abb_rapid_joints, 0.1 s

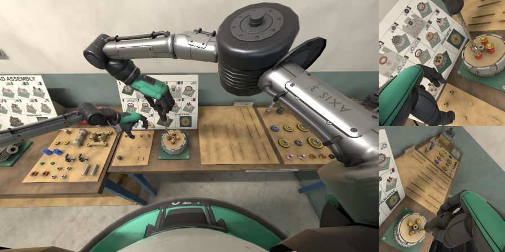R joints 102 -18 -106 55 98 -116 158, 432 83 275, -1 -1 -100, -3 -100 1, 25, tips 15 27 124, 21 66 126, 4 68 126, -13 61 122, -28 63 109. L joints 63 70 -86 111 68 -37 10, 446 217 113, -2 0 -100, -80 60 1, 60, tips 15 -9 124, 23 -84 126, 6 -84 125, -10 -41 66, -21 -39 59. Torso joints 412. Base. Head -3 51. Camera 80 -3 596, 62 -3 -78, -5 -100 0
T_ROB_R: MoveAbsJ [101.8,-17.7,-106.4,54.6,97.9,-115.8,158.5], vmax, fine, tool0;
T_ROB_R: g_MoveTo 25.4;
T_ROB_R: Set_thumb [14.8,26.7,124.2];
T_ROB_R: Set_index [21.1,66.5,125.6];
T_ROB_R: Set_middle [3.9,67.9,125.7];
T_ROB_R: Set_ring [-12.9,61.2,121.7];
T_ROB_R: Set_little [-28.0,62.7,109.0];
T_ROB_L: MoveAbsJ [63.3,69.7,-86.2,110.8,67.7,-37.1,9.9], vmax, fine, tool0;
T_ROB_L: g_MoveTo 60.0;
T_ROB_L: Set_thumb [14.9,-9.2,124.4];
T_ROB_L: Set_index [23.2,-84.3,125.8];
T_ROB_L: Set_middle [6.4,-84.1,125.0];
T_ROB_L: Set_ring [-9.6,-40.5,65.6];
T_ROB_L: Set_little [-21.5,-38.6,59.4];
Set_torso [412.0];
Set_base [0.0,0.0,0.0];
Set_head [-2.9,50.9];

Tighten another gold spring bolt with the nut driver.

T_ROB_R: MoveAbsJ [101.9,-17.9,-106.4,54.7,97.7,-115.9,158.3], vmax, fine, tool0;
T_ROB_R: g_MoveTo 10.4;
T_ROB_R: Set_thumb [15.8,35.2,122.2];
T_ROB_R: Set_index [20.6,61.0,124.1];
T_ROB_R: Set_middle [4.0,63.9,124.2];
T_ROB_R: Set_ring [-12.9,61.1,121.7];
T_ROB_L: MoveAbsJ [63.3,69.8,-86.2,110.8,67.8,-37.1,9.8], vmax, fine, tool0;
T_ROB_L: g_MoveTo 60.1;
T_ROB_L: Set_thumb [15.0,-8.8,124.3];
T_ROB_L: Set_index [23.2,-84.4,125.7];
T_ROB_L: Set_middle [6.4,-83.9,125.1];
T_ROB_L: Set_ring [-9.6,-40.3,65.8];
T_ROB_L: Set_little [-21.4,-39.1,59.2];
Set_base [0.1,0.0,0.0];
Set_head [-3.0,50.8];
